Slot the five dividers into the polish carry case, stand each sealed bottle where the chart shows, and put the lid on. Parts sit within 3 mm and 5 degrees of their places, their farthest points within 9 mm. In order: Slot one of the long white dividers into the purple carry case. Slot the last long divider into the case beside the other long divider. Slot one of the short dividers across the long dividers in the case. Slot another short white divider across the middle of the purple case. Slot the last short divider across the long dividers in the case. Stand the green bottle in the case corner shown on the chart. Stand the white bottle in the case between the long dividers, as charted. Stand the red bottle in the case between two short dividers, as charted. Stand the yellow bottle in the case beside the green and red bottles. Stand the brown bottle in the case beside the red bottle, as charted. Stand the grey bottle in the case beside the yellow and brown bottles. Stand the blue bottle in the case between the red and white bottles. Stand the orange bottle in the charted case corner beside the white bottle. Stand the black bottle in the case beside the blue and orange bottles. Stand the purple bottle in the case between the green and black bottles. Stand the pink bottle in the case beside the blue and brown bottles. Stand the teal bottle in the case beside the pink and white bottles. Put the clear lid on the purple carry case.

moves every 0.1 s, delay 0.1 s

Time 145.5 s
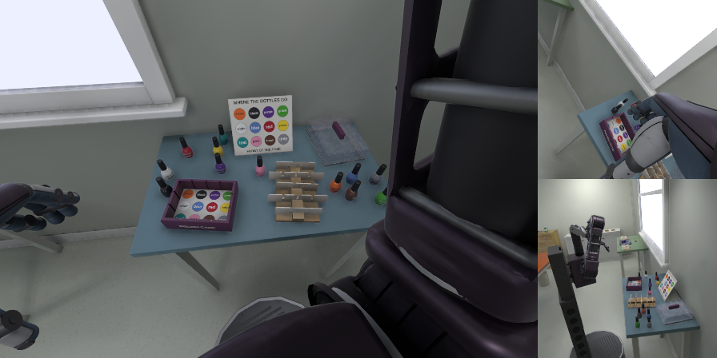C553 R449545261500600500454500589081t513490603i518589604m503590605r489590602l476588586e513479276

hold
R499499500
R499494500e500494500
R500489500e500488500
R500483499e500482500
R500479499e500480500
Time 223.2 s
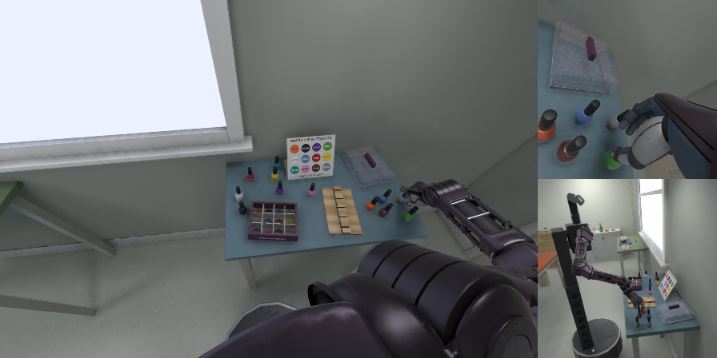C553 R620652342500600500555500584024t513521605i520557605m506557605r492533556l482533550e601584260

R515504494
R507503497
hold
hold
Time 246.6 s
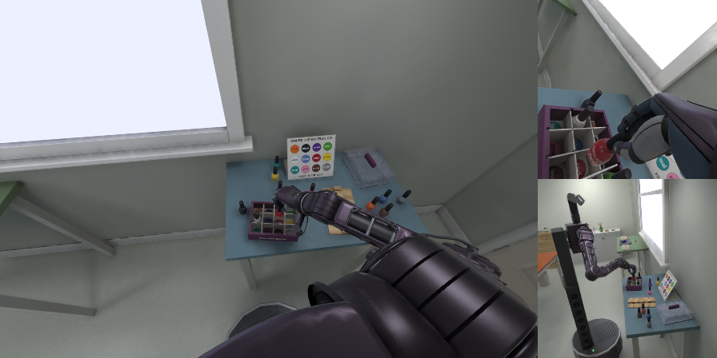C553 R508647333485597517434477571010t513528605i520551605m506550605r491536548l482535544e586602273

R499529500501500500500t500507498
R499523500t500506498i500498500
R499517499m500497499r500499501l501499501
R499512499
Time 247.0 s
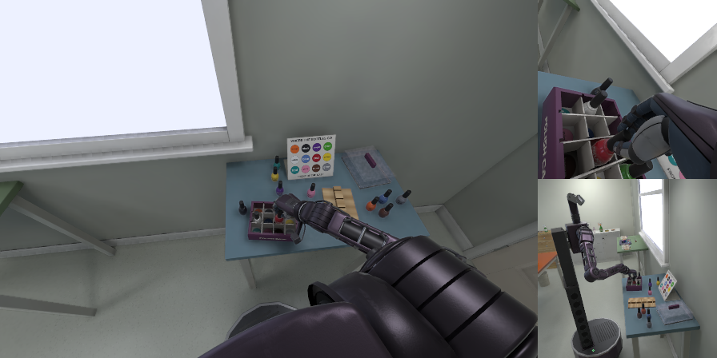C553 R508657333486597518434477571010t513528605i520551605m506550605r491536548l481535544e583607270

R499507500t500506498
Rt500505499r500500501l500500501
hold
Rr500500501
hold
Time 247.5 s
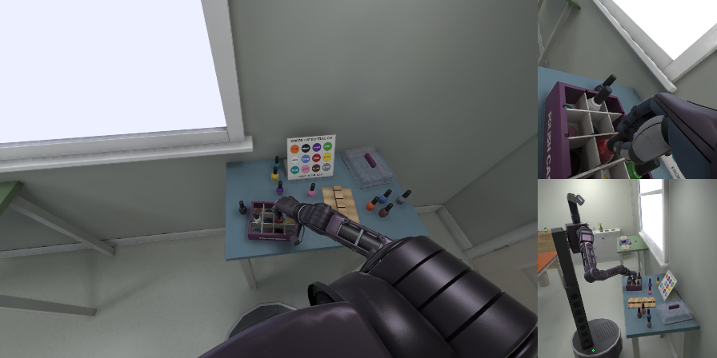C553 R508660333486597518434477571011t512527605i520551605m506551605r491535550l482534545e582608270

Rt500504499i500499500m500498499
Rt500501500m500499500
Rt500499500i500501500m500501500
Rt500497500i500503500m500503500
Rt500495500i500505500m500505500
hold
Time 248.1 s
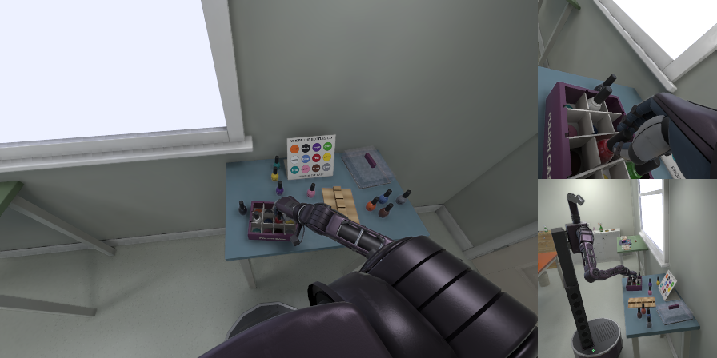C553 R508660333486597518434477571013t512526605i520552606m506552605r491535550l482534545e582608270

Rm500502500
Rt500499500r500500502l500500501
R499498500t500498500i500502500m500502500l500500502
R499493500t500499500r500500503l500500502
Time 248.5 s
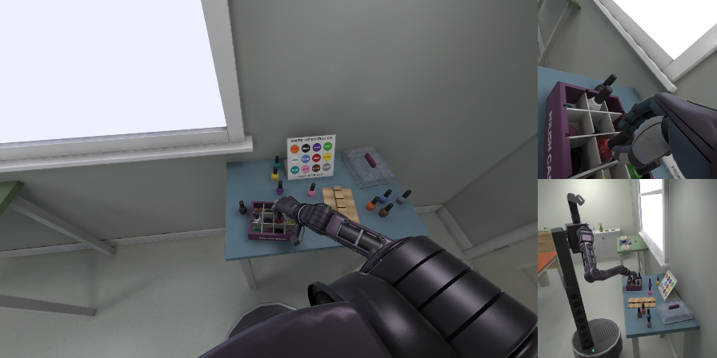C553 R508660333486597518434477571021t512522605i520556606m506556605r491535551l481534546e582608270

R499487502500501500500
R498483512499503499500l500500501
R497484526497505498500r500500502l500500501
R496490541495507497500
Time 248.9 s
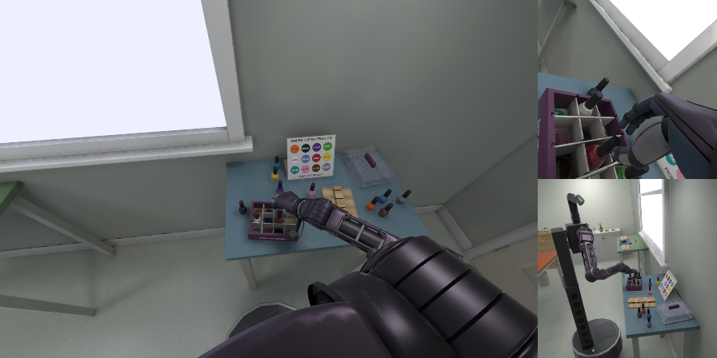C553 R507655336487598518435478573024t512521605i520558606m506558605r491535553l481534548e582607272

R496497552494510497500l501500501
R495500558493511497500r500499501
R495500559493512496500
R495499558493512496500l500499501
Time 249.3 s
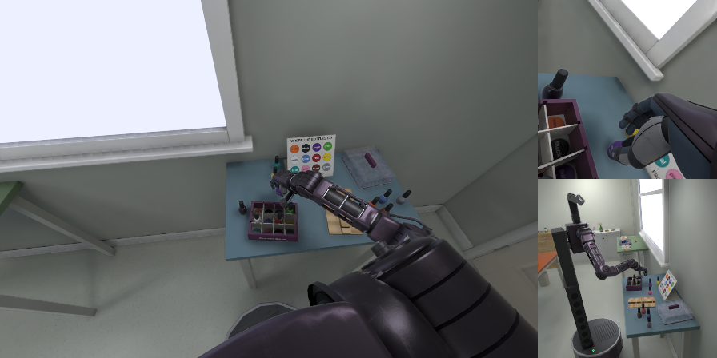C553 R506654354492599511444486582024t512521605i520558606m506558605r491535555l482534549e573608286

R495500555494511496500
R495500548495510497500
R496500539496508497500
R498500528498505498500
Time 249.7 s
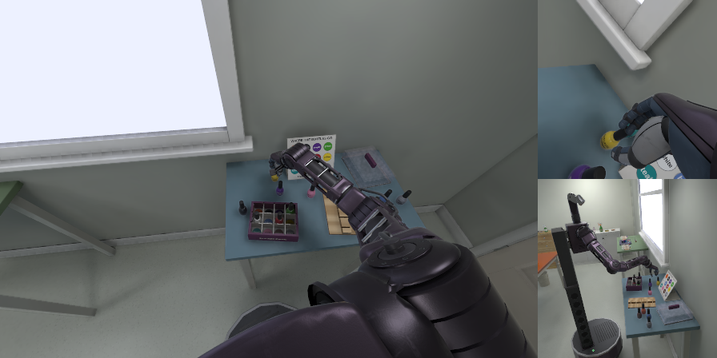C553 R505654378499600501459498591024t512521605i520558606m506558605r491534555l482533550e557607301

R499500518499502499500
R500499509
hold
hold
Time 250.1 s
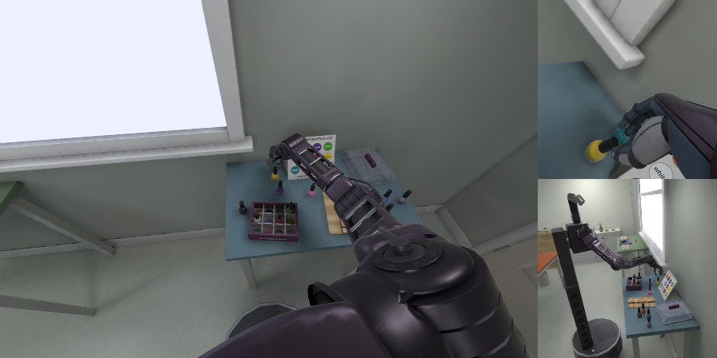C553 R504654386500600499461501592024t512521605i520558606m506558605r491534555l482533550e549604308

hold
hold
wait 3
R500503498
R500507497
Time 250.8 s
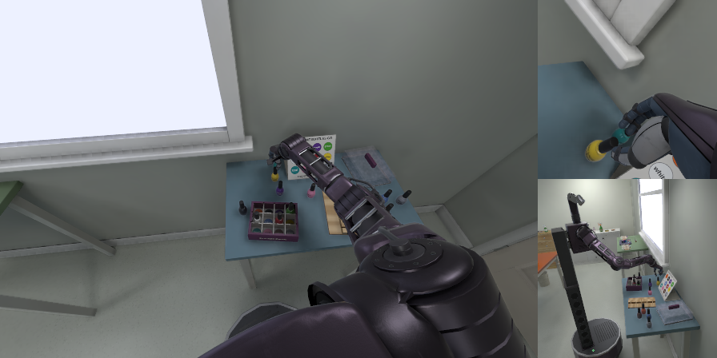C553 R504654386500600499461501592024t512521605i520558606m506558605r491534555l482533550e549604308

R499512497
R499514498t500502500i499498500m500499500
R500512499t501506499i499496499m499497499l501500500
R500509499t500502500i500497500m500497500
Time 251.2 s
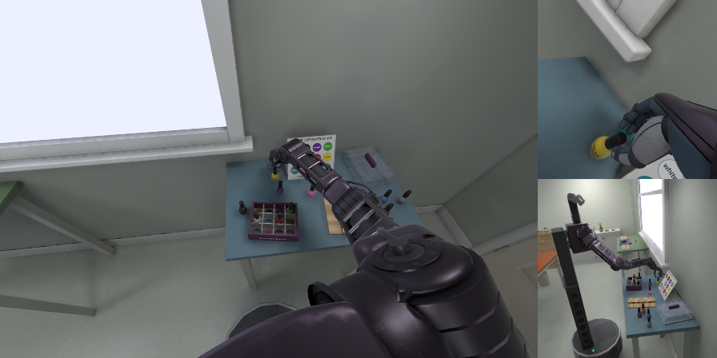C553 R505660385500600499461501592023t512522605i520557606m506557605r491534555l482533550e548605307

R499505499t500505499i500497499m500498499
Rt500499500i500499500m500499500
hold
Rt500503500i500496500m500496500
Ri500496500m500496500
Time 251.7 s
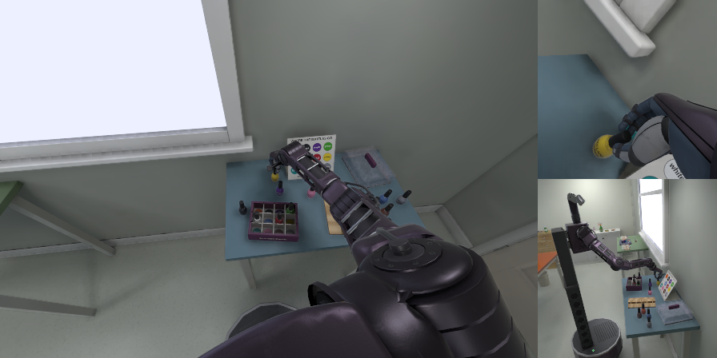C553 R504661385500600499461501592017t513525604i520554605m505555605r491534555l482533550e547605307

Rt500501500i500501500m500500501
Rt500505498i500498499m500499499r500500499
Rt501509497i499496499m500496498r500500497l500500498
Rt501511497i499494499m500494498
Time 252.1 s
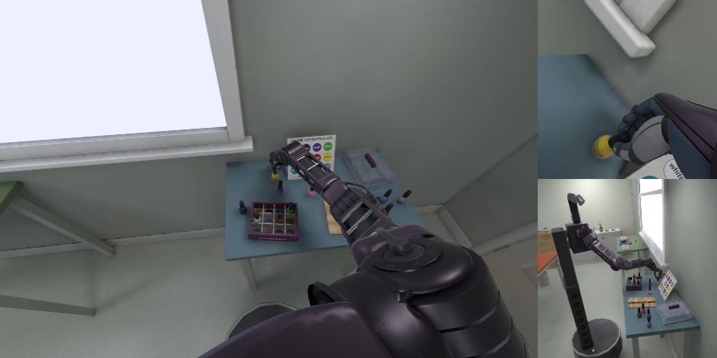C553 R504661385500600499461501592013t513527604i520552605m505553605r491534555l482533550e547605307

R500498499
R500493499i499495498r500500498l501500498
R500486498r500500498
R500477496501499500500r500500498l501501498
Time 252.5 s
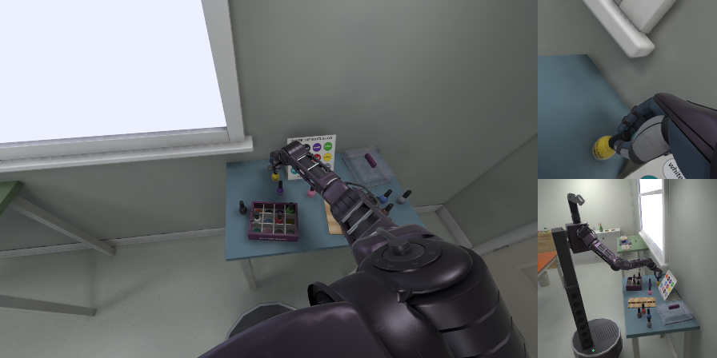C553 R505661385500600499461501592009t513529604i520551605m506552605r491534552l482533547e547605307

R501470493500497500500r500500498l500500498
R503464485500495500500
R505462475500493500500r500500498l500500498
R508466464500492500500e540490488
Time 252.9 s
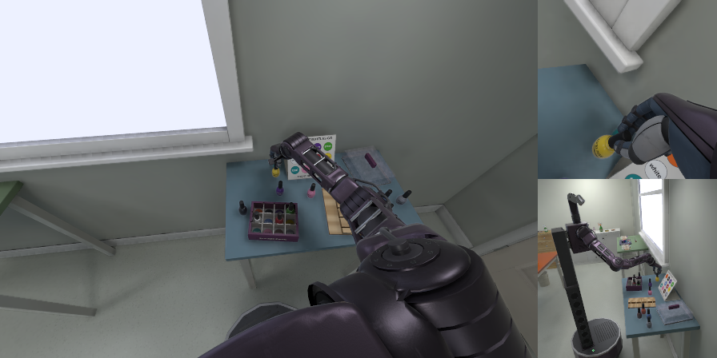C553 R505651383500600500459500591009t513529604i520551605m506551605r492534550l482534545e554604306

R510470455500492500500
R511478450499491500500r500501499l500501499
R512483448499491500500
R512486447499491500500
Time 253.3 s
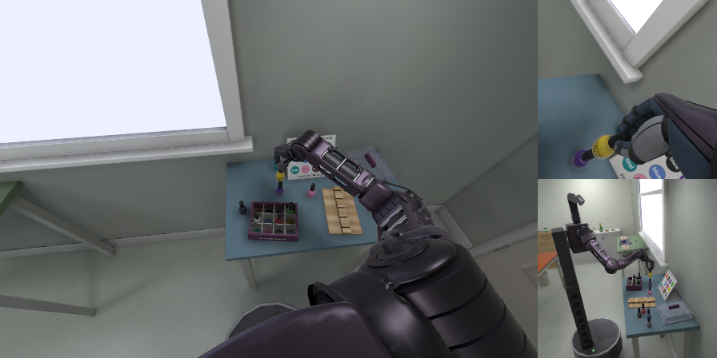C553 R509637366500600501448500585009t513529604i519551605m506551605r492534548l482534543e570600300

R512487446499492500500
R512491448499492500500r500501499
R511496452499492500500
R508505461499493501500
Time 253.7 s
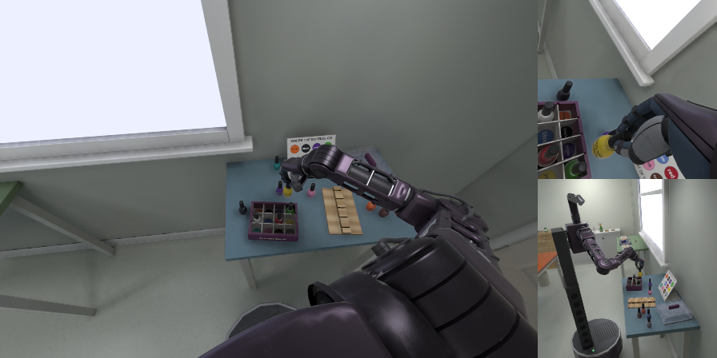C553 R515632345501600501438500579009t513529604i519551605m506551605r492535548l482535543e586592291

R505513471499495501500
R502516484
R501515493
R499509498
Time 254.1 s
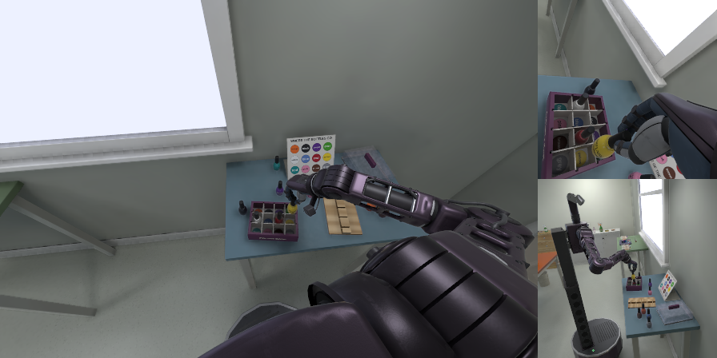C553 R517636332500600500433500574009t513529604i519551605m506551605r492535547l482535543e592588284

hold
R499500500500499499500
hold
hold
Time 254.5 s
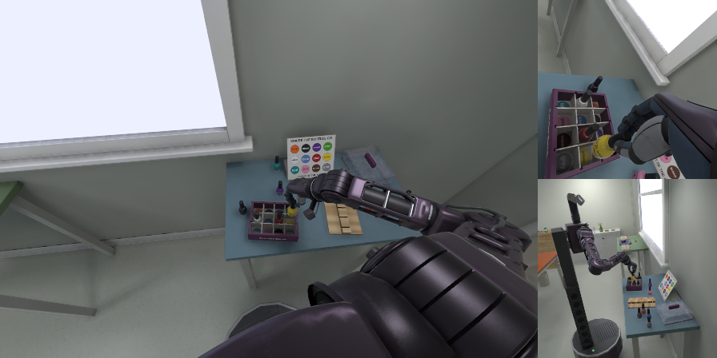C553 R518638332500600500432500574009t513529604i519551605m506551605r492535547l482535543e592589283

R499506500
R499514500501500500500
R499522500502501500500
R499527499502501500500
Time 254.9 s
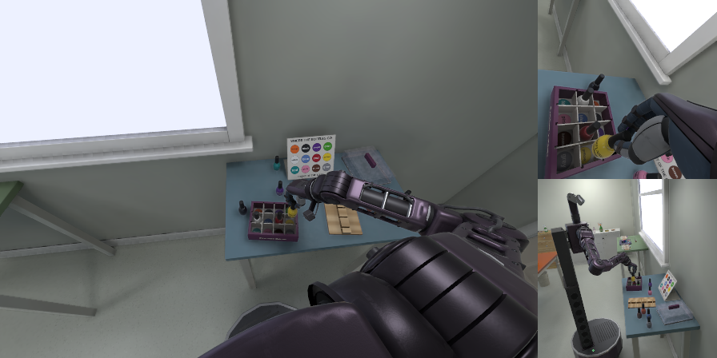C553 R518641332500600500432500573009t513529604i519551605m506551605r492535547l482535543e592590283

R499530499
R499530500
R498527500
R499522500
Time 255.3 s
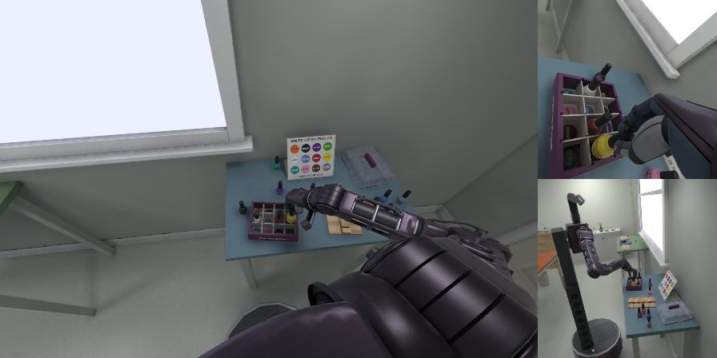C553 R518651332500600502433499574009t513529604i519551605m506551605r492535547l482535543e589597279

R499515499
R499509499
R499504499
hold
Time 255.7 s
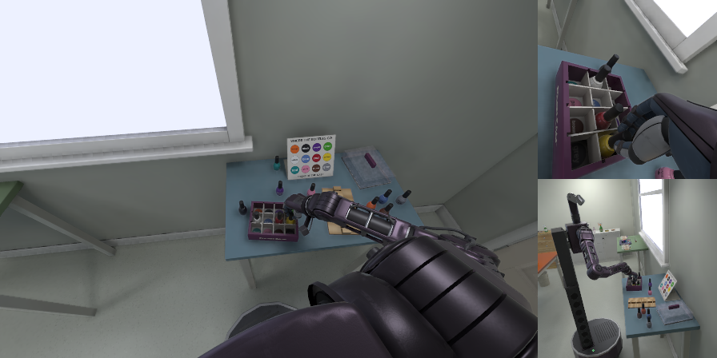C553 R517660332500600502432499574009t513529604i519551605m506551605r492535547l482535543e586600277

hold
hold
Rt500505499i500498500m500498499
Rt499500500i500499500m500499500
Rt500498500i500502500m500502500
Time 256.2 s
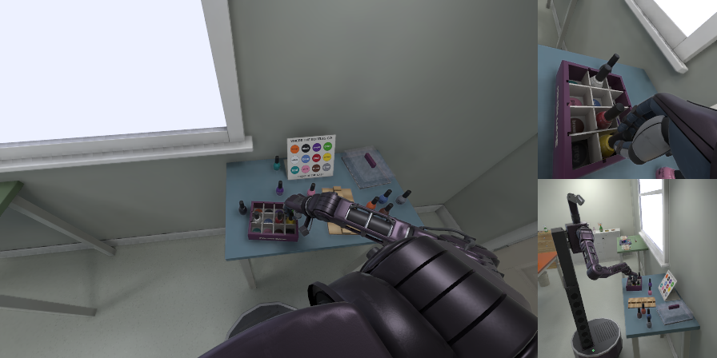C553 R518660332500600502433499574010t513529604i520551605m506552605r492535547l482535543e586600277

Rt500497500i500503500m500504500
Ri500503500m500503500
Rt500498500
Rt500498500m500501500r500500501l500500501
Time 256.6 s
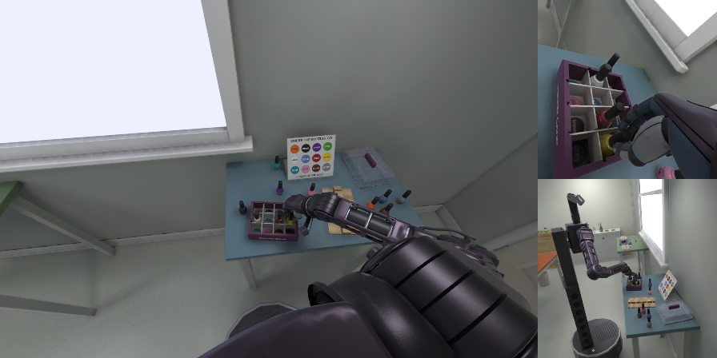C553 R518660332500600502433499574015t513526604i520554605m506555605r492535547l482535543e586600277

Rt500498500r500499503l500500502
R499496500t500496500i500503500m500502500l500499503
R499490500m500502500r500499506l501498505
R505485501500501500500l500499503
R516483502500504500500l500500503
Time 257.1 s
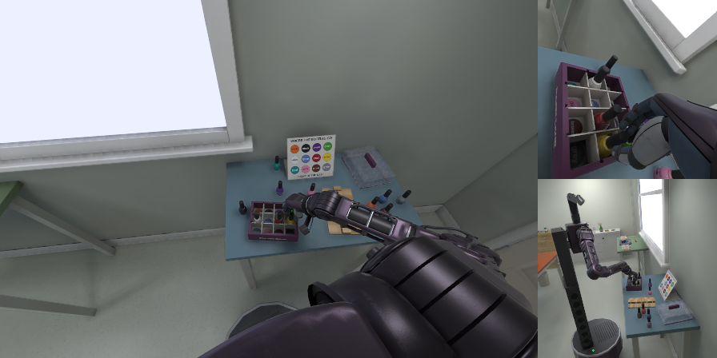C553 R518658332500600502433499574022t512522604i520557605m506557605r492534552l482533547e587600277

R530487503500509500500r500500502l500500501
R541493504500515500500l500500501
R548498505500519500500l500500501
R550500505500520500500
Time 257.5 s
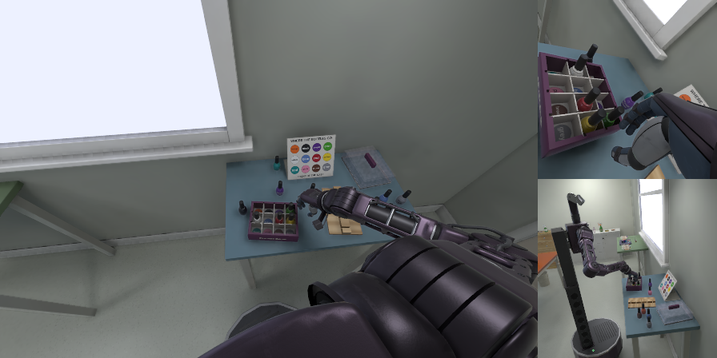C553 R531653334500600502445499583023t512521604i520557605m506557605r492534555l482533549e594592274

R550501505500520499500l501500501
R550501505500520499500
R550500505500520499500
R550500505499520500500
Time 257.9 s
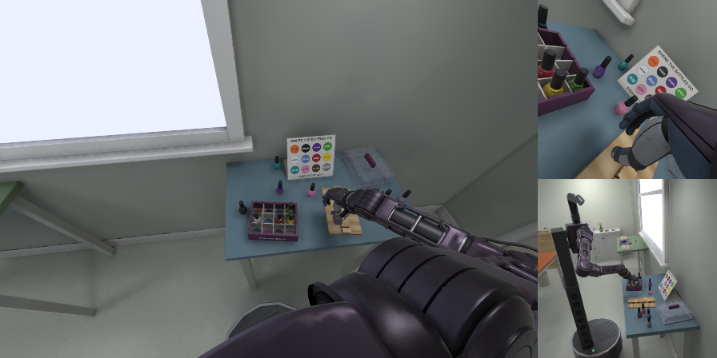C553 R552653336500600501470499595023t512521604i520557605m506557605r492534555l482533550e598588265

R550501506499520500500
R550501506500520500500
R549500505500520499500
R549500505500520499500
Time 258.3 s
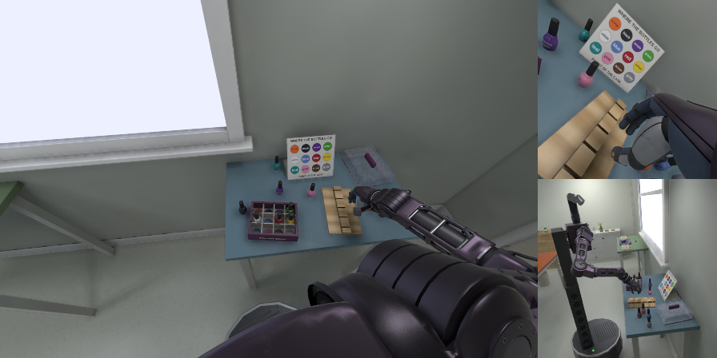C553 R571654338500600500495500600023t512521604i520557605m506557605r492534555l482533550e600587258

R548500505500520499500
R549501505500520500500
R545501505500518500500
R539500505500514499500
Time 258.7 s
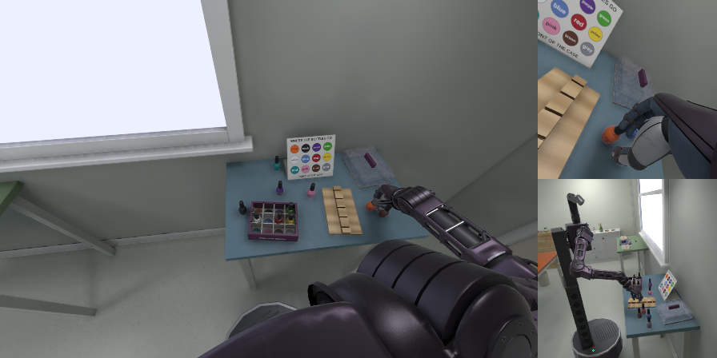C553 R591654341500600500523500597023t512521604i520557605m506557605r492534555l482533550e599587255

R531499504500510499500
R522499503500505499500
R513499502500502499500
hold
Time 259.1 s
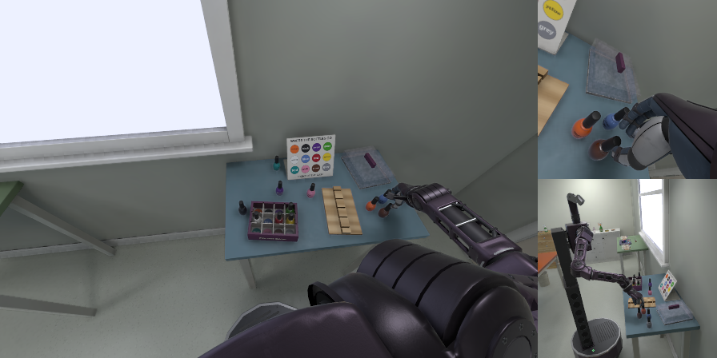C553 R606654342500600500538500593023t512521604i520557605m506557605r492534555l482533550e600587257

R500500500
hold
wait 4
R497500501
hold
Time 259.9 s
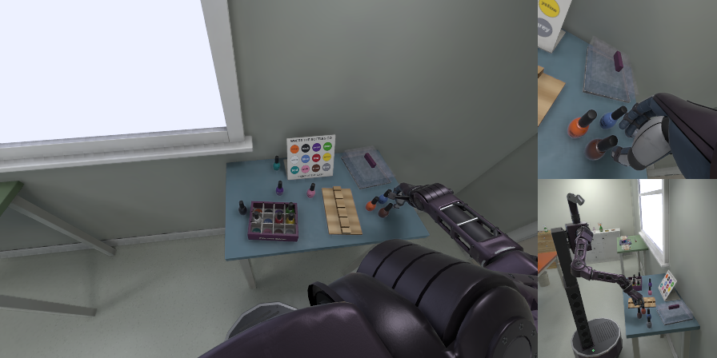C553 R607654342500600500538500592023t512521604i520557605m506557605r492534555l482533550e600587257

hold
R499499500
hold
R499500500
R499503500
R498507501
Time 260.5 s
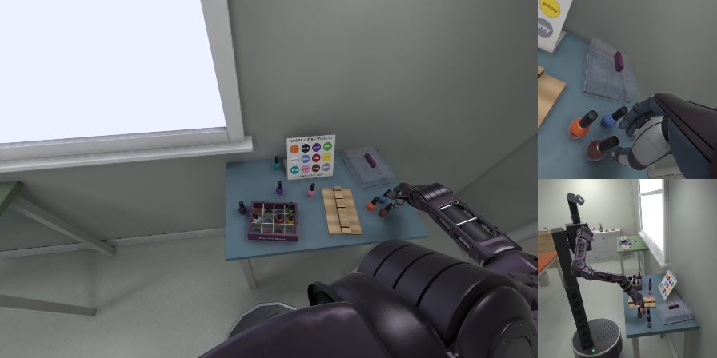C553 R607654343500600500538500592023t512521604i520557605m506557605r492534555l482533550e600587257

R498512501
R499515500t500501500i500499500m500499500
R499514500t501504500m500498500
R498510500t500503500i500498500m500497500
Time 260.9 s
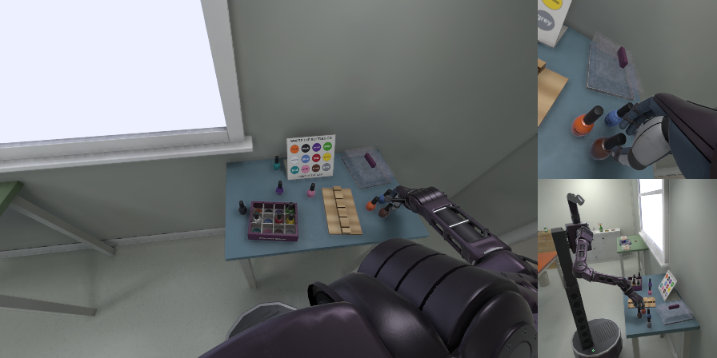C553 R606660343500600500538500592023t512522604i520557605m506557605r492534555l482533550e598589258

Rt500503500
R499501500t500500501
R499500500500500501500t500503500i500499500m500498500
Rt500503500i500496500m500496500
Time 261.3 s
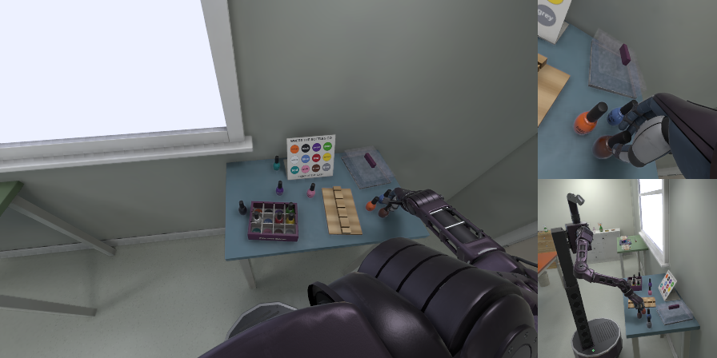C553 R606661343500600500538500592018t513525604i520555605m506554605r492534555l482533550e597591259

Rt500504500
Ri500496500
Rt500503499i500501500
Rt500506498i500500499m499497499r500500498l500500498
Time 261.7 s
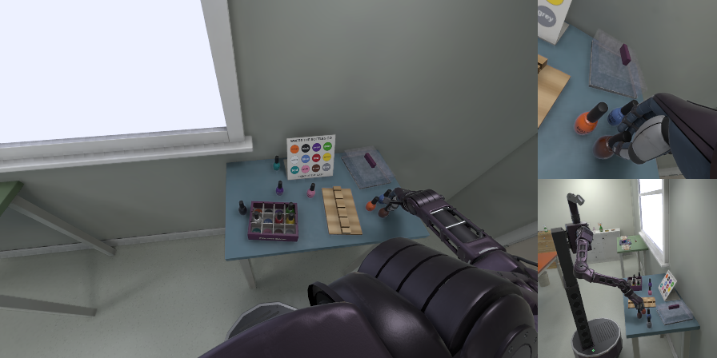C553 R606662343499600500538500592012t513527605i520551605m506552606r492534555l482533550e597591259

Rt500505498
R499496500t500506498i500497499m500495498r500500497l500500498
R499490500t500507498m500494498l500500498
R497481500500499499500i499497500r500500498
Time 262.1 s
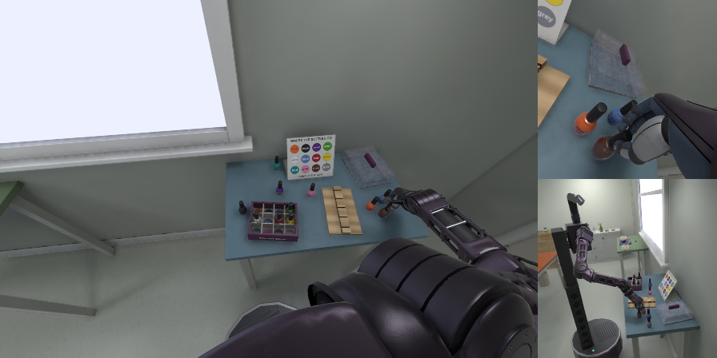C553 R606661343499600500538500592010t513529604i520551604m505552606r492534553l482533548e597591259

R495473499500497500500t500508498r500500498l500500498
R488467498500494500500r500500498
R478463497500489500500t500510497i500496499m500494497r500500498l501501498e507487490
R466464496500486500500m500493497r500500498e500500487
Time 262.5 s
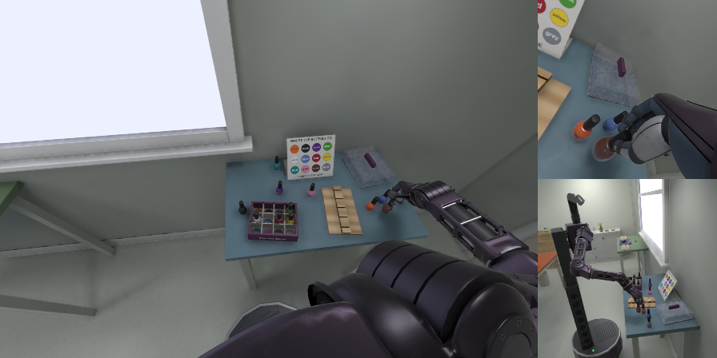C553 R604651342500600500534500594010t513529604i519551605m505551606r492534551l482533546e600585256

R456471495499484500500t500510497r500501498l500501498e494512488
R449479495500483500500e494511495
R445487496500483500500t500509497i499497499
R444492497500483500500m499494497r499501499l500501499
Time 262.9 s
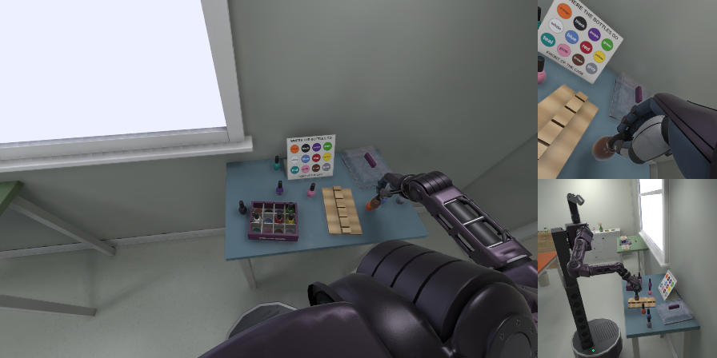C553 R585638340500600500510500600009t513529604i520550605m506551605r492534548l482534544e600587252

R444494498500483501500t500508497i499498499
R444494498499483501500m500494498
R443494498499483500500i499497499r500501499
R443494496500484500500t500510497m500494497
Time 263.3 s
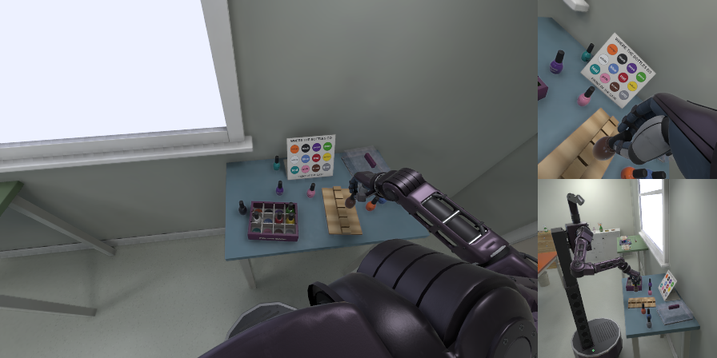C553 R563636339500600500486500599009t513529604i520551605m505551605r491535547l482535543e599588256

R443494495500484501500i500496499m500493497e498498527
R443494493500483501500t499511497
R445494491500483501500
R444494488500483501500
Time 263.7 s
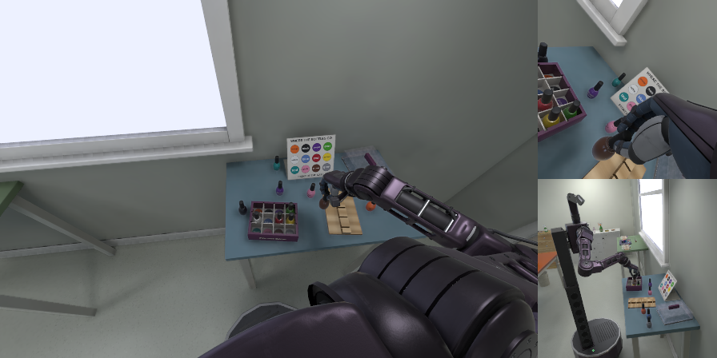C553 R540633336500600500463500593009t513529604i520550605m506551605r492536547l482535543e598588267

R445494485500483500500e490501533
R447495481500483500500t500509497i499498499m499494497
R451499479499484501500t500507498m499495498
R458505480499487501500i499499500
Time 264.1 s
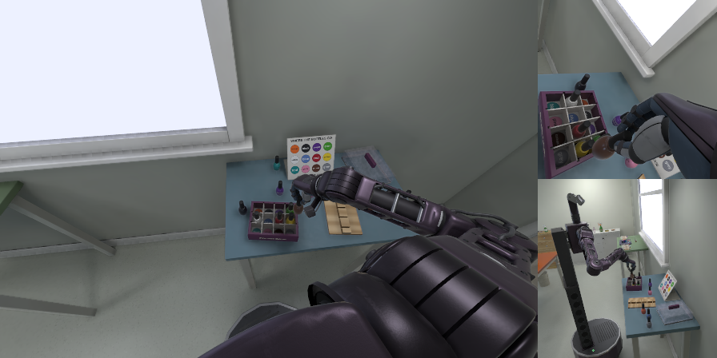C553 R519631329501600500442500582009t512529604i520550605m506551605r492536547l482535543e593589280

R468511483500491501500
R479514487500494501500i500498500
R488515492m500494497
R495512497500499500500
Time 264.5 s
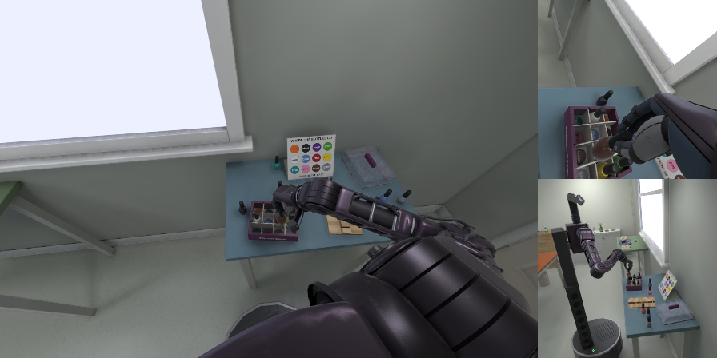C553 R507636323500600500433500574010t512529604i520551605m505551606r492536547l482535543e586598282

Rt500506498m500495498r500500501l500499501
R499501499t500505498i499499499m500496498
hold
Rr500500501
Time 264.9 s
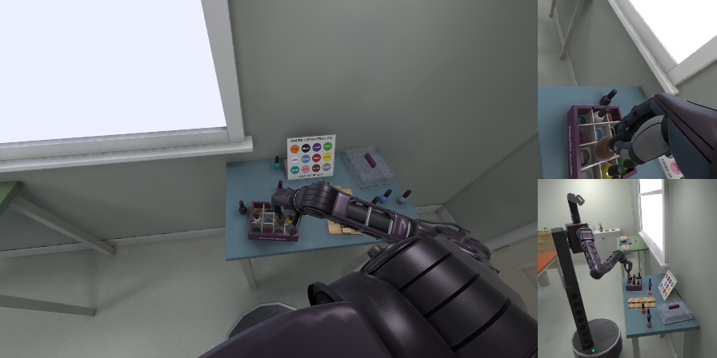C553 R507638323500600500433500574010t512528604i520551605m505551605r492536548l482535544e585600281

R499501500t501510497i500497499m500494497
R499506500500500501500t501511497i500496499m500493497r500500499
R499513500
R500522499501500502500l500501499
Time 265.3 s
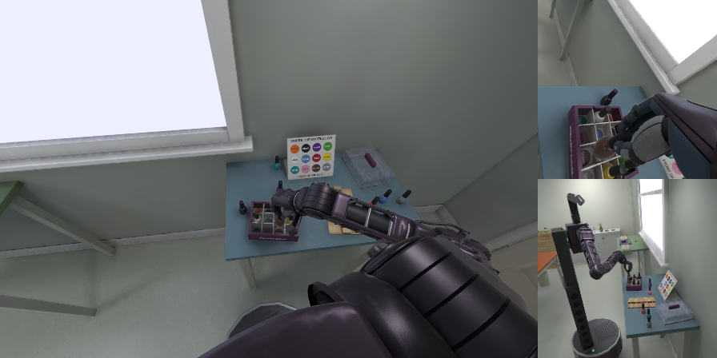C553 R507640323499600500433499574009t513529604i520550604m506551605r492536548l482534544e585600280

R500528499501500503500
R500530499501500503500
R499530500
R499526500
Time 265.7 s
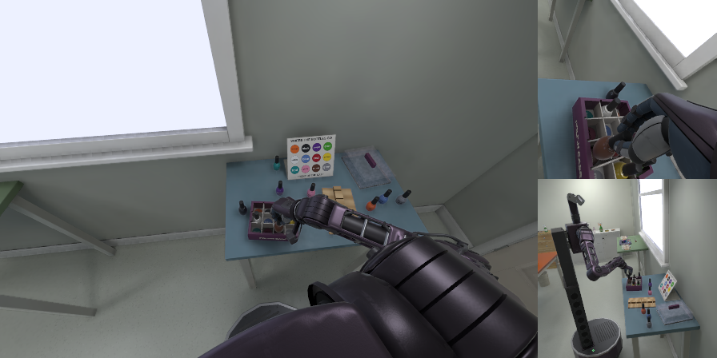C553 R507651323495600501432496574009t513529604i520550605m506551605r492536547l481535543e584603276

R499522499
R499515499
R499509499
R499504500
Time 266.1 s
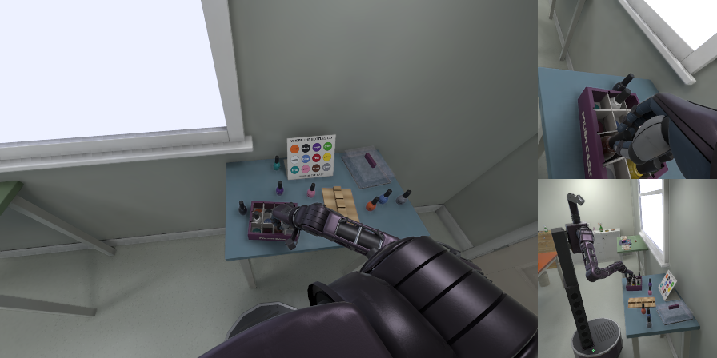C553 R507660323495600501432496574009t513529604i520550605m506551605r492536547l481535543e582606273

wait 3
Rt500505499i499498500m499497499
Rt500501500i500499500m500499500
Rt500498500i500502500m500502500
Rt500496500i500504500m501504500
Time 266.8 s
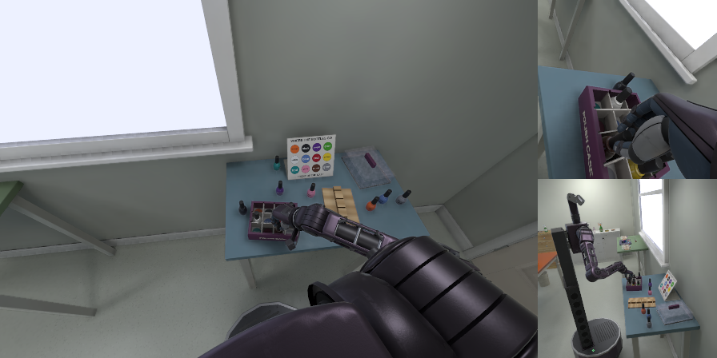C553 R507660323495600501433496574010t513528604i520550605m506551605r492536547l481535543e582607272

hold
hold
Rt500498500m500501500r500500501l501498502
Ri500501500m499501500r500498505l500499502
R499496500t500497500i500503500m499502500l501498505
